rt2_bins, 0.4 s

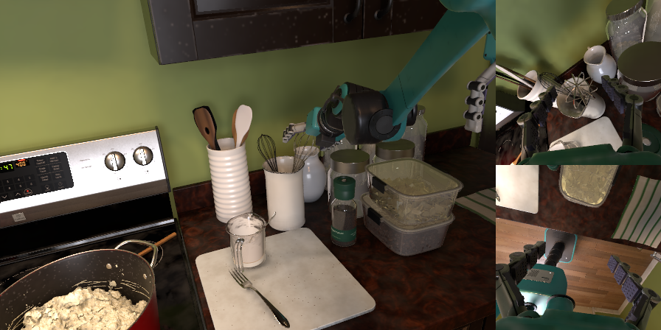R 479 -187 342, 0 0 -100, 0 -100 0, 116. L 821 22 247, 84 0 -55, -22 -92 -33, 89. Camera 49 390 554, 89 -24 -39, -30 -95 -9

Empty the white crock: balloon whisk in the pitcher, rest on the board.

0 128 128 128 128 128 128 0 128 128 128 128 128 128 144
